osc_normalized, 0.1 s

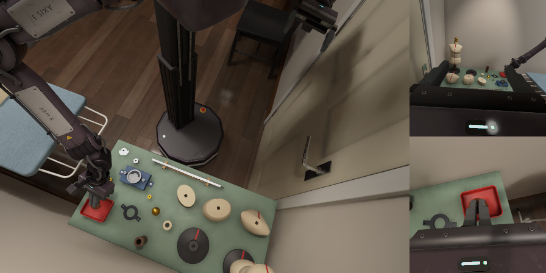R 231 -635 85, 23 -57 -79, -93 -37 0, 4. L 326 149 483, 40 -91 -7, -91 -41 10, 110. Base. Camera 500 -417 886, -26 31 -92, 63 77 8

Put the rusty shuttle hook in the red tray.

[0.001, -0.019, -0.042, -0.001, -0.005, -0.006, 0.99, 0.000, 0.000, 0.000, 0.000, 0.000, 0.000, -1.00, 0.000, 0.000, 0.000]
